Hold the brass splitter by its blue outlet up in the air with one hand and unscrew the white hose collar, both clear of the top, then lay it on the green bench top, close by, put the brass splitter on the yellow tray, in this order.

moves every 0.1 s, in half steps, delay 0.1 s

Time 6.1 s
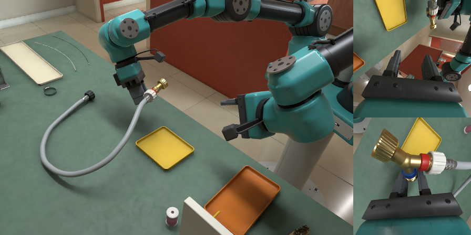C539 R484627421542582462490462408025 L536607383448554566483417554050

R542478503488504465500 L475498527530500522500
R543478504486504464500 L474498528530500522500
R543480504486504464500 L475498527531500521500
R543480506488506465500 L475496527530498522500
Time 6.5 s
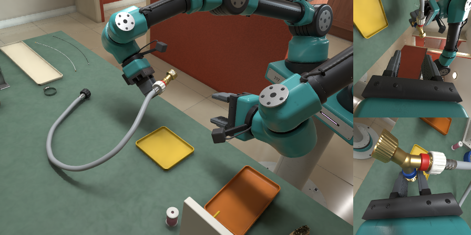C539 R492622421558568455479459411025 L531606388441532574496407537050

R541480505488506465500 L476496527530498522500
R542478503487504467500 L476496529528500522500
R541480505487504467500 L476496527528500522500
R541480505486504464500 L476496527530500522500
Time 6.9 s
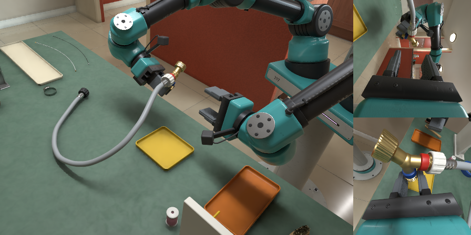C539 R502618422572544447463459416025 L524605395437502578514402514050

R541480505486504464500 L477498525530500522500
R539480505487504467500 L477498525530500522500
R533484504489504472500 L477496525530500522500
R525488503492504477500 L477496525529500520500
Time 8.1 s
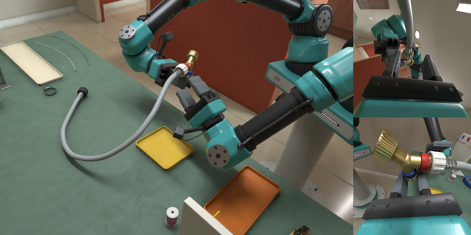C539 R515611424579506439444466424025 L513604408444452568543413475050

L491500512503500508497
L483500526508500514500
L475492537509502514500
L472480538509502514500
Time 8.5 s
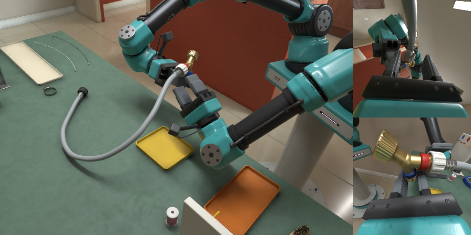C539 R515611424579507439444466424025 L510603412447447566549417472050

L476478534
L484482524
L490488515499500502500
L494492509
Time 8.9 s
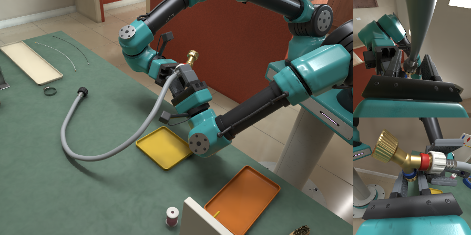C539 R515611424579507439444466424025 L506599418451442565553421469047

hold
L500500500
L500502500501500498460
L500500500500500500460
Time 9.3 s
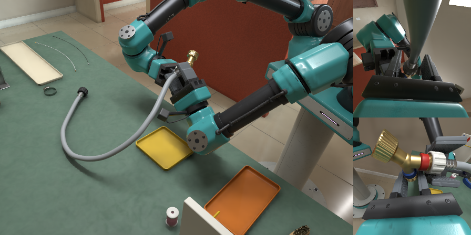C539 R515611424579507439444466424025 L505598419451442565553421469047

L500500500500500500460
L500500500500500500465
hold
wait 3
L497502501495500490500
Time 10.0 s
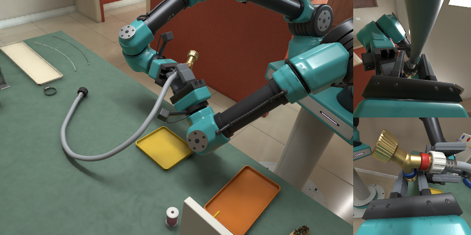C539 R515611424579507439444466424025 L505598419451442565553421469032

L497502501489500479500
L499502502483500472500
L500502500479500466500
L500502500477502459500
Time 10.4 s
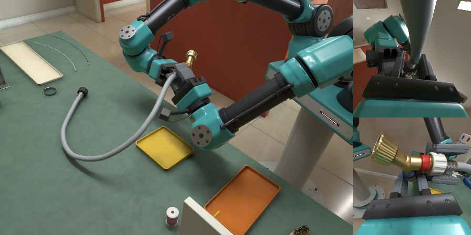C539 R516611424579506439444466424025 L504599419444453568543413476032

L502502501475502454500
L504504501472502446500
L504506500468502440500
L506506500465502437500
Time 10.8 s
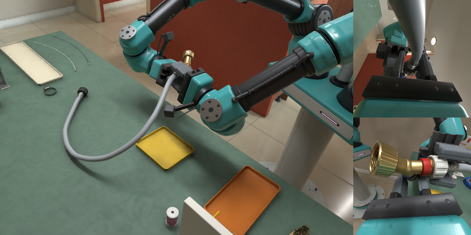C539 R516611424579506439445466424025 L504600419434487574513401494033

L509504499465502435500
L509502499465502435500
L510502497467500437500
L507502498467500442500
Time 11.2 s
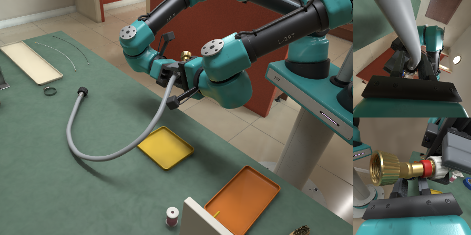C539 R516611424579506439445465424025 L504602419440537571467408520032

L505504498466500444500
L505504498463500440500
L505504498460502437500
L506506496457502434500
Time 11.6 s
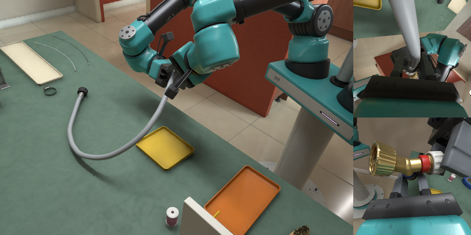C539 R516611424579506438444465425025 L505603419460570560436432536032

L509504495454502430500
R502500501503496499500 L509502495458502436500
L505502498465500447500
L503500499477500465500
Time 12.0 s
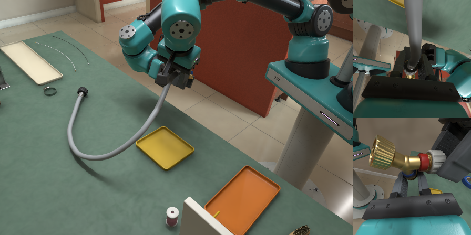C539 R515611424579506438444466425025 L507603418508594532414491550032

L503500499487502480500
hold
R500500500
hold
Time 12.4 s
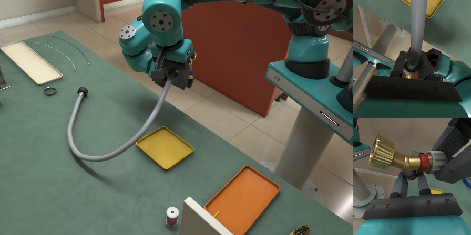C539 R515611424579506439444466424025 L508604417525594521414512549032

hold
L499500502508502514513
L497500503516502530500
L497498503522500547500
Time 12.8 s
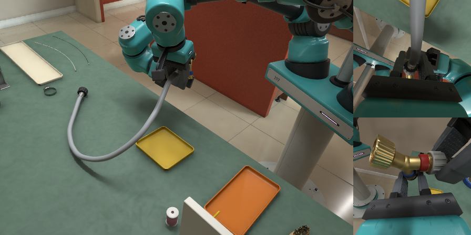C539 R515611424579506439444466424025 L507604417518595525413504550037

L494496504528496560500
L495492502530496566500
L495494502530498566500
L497494503531500564500
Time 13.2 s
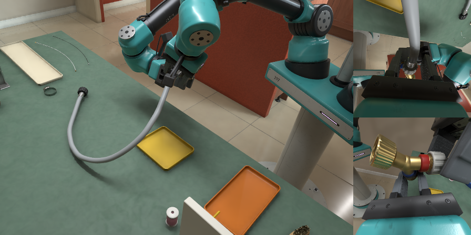C539 R515611424579506439445467424025 L506603418482589541419463546045

L497494501530502561500
L498494499526502553500
L496494499518500537460
L499496497509500516460
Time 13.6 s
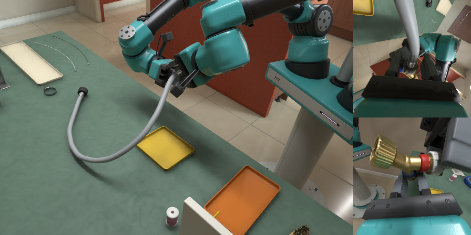C539 R515611424579506439445467424025 L505602419446561558448422533045

L500498500504500506460
L500498500502500501465
hold
hold
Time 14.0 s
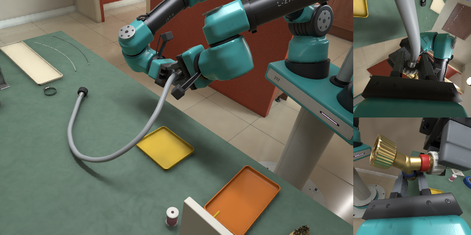C539 R515611424579506439444466424025 L505602419443557559451419532033

L500500500497500492500
L501500498489500479500
R500500500499500502500 L503502499482498463500
L503504497477498450500
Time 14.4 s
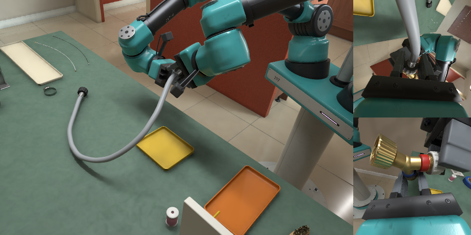C539 R515611424579506439444466424025 L505602419450566556443426536033

L503506497472498440500
L504506495466496433500
L506504496464496432500
L506504496468496440500
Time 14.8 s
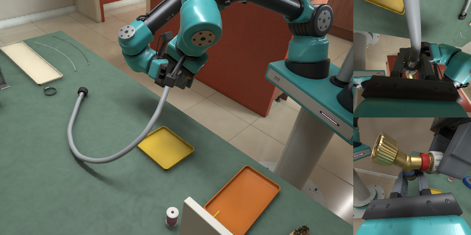C539 R515611424579506439444466424025 L507603418487592537417469547033

L504502495475496454500
L503500497484496470500
L501500498491498484500
hold
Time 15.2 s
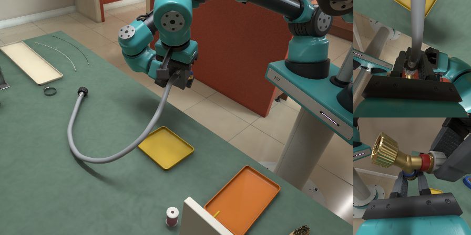C539 R515611424579506439444466424025 L508603417514596523412502547033

L500500500499500497500
L500500500
hold
L498500499501500503512
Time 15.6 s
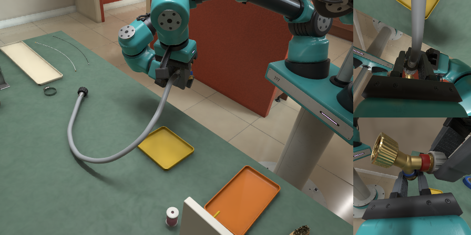C539 R515611424579506439444466424025 L508604417516596522412505547032

L498500499508500514500
L497500501517500528500
L495500502528498548500
L495500502535498563500
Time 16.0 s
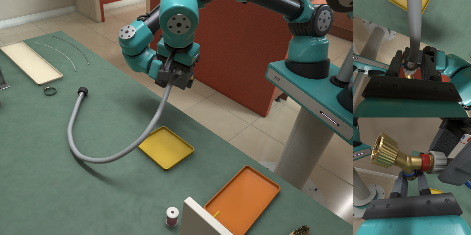C539 R515611424579507439445466424025 L507604418501595530413487547045

L496496499536498566500
L496494500536498566500
L496496499530496559500
L496496499524498548460
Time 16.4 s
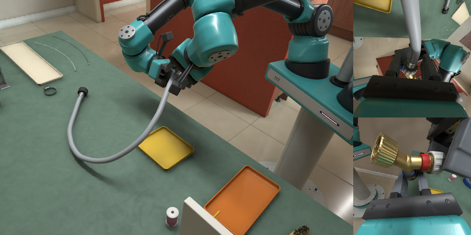C539 R515611424579507439445466424025 L506603418459575552431437535045

L498498499516500530460
L498498499508500514460
L500498500503500503464
hold
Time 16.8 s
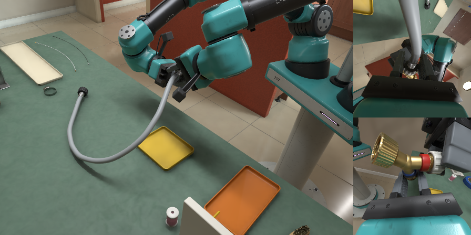C539 R515611424579507439445466424025 L505603418445561558444422529033

L500500500495500490500
L503502499488502476500
L504504500481502460500
L505506498474502445500
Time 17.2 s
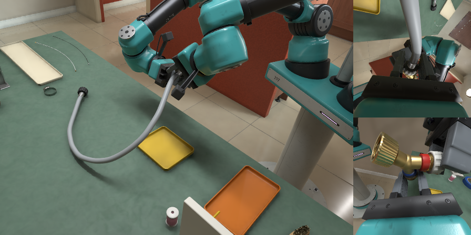C539 R515611424579506439444466424025 L506603418454570555435431533033

L505506498468502434500
L505504498466500429500
L505502498464500432500
L505502498469498443500
